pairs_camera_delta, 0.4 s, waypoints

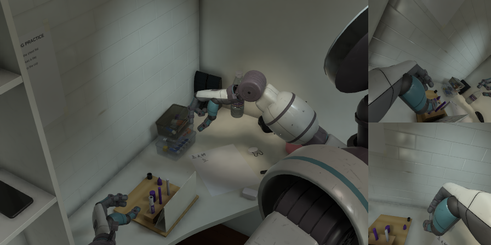R 43 0 1544, -40 82 40, -70 -56 44, 12, tips 22 33 153, 24 77 154, 9 54 92. L -176 262 1359, 60 -18 78, 77 39 -50, 36, tips 22 -28 153, 34 -83 155, 9 -84 155. Base. Camera 1177, -3 -81 -59

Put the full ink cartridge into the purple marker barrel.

R: position x=-52 y=+19 z=-1 rotation rx=+4.4 ry=-9.0 rz=-14.1 grip=-7 thumb thumb_x=-1 thumb_y=+1 thumb_z=+1 index index_x=-1 index_y=+3 index_z=+1 middle middle_x=-1 middle_y=+0 middle_z=+1 | L: position x=-6 y=-3 z=+7 rotation rx=-0.2 ry=+1.4 rz=-1.4 grip=-10 thumb thumb_x=+0 thumb_y=-10 thumb_z=-1 index index_x=-1 index_y=+5 index_z=+0 middle middle_x=+0 middle_y=+5 middle_z=-1 | base forward=+0 left=+0 turn_left=+0.0
